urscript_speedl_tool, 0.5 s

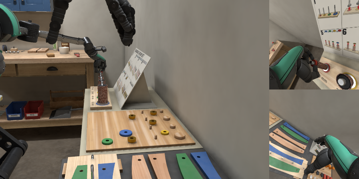R -72 31 418, 0 100 0, 99 0 12, 96, tips 15 -12 123, 21 106 124, 4 106 125, -13 107 122, -28 104 102. L -210 339 1564, -2 100 4, -46 2 -89, 11, tips 17 -28 107, 18 -64 108, 6 -45 66, -10 -42 59, -21 -41 53. Base. Camera 445, 0 27 96, 100 -1 0

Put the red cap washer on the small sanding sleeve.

speedl(in_tool([0.000, 0.000, 0.000, 0.00, 0.00, 0.00]), a=5) # right
rq_move(0) # right
set_thumb([0.000, 0.000, 0.000]) # right
set_index([0.000, 0.000, 0.000]) # right
set_middle([0.000, 0.000, 0.000]) # right
set_ring([0.000, 0.000, 0.000]) # right
set_little([0.000, 0.000, 0.000]) # right
speedl(in_tool([0.000, 0.000, 0.003, 0.00, 0.00, 0.00]), a=5) # left
rq_move(207) # left
set_thumb([0.000, 0.013, 0.001]) # left
set_index([-0.001, -0.017, 0.002]) # left
set_middle([0.000, 0.000, -0.002]) # left
set_ring([0.000, 0.000, -0.002]) # left
set_little([0.000, 0.000, 0.000]) # left
set_base([0.000, 0.000, 0.000])
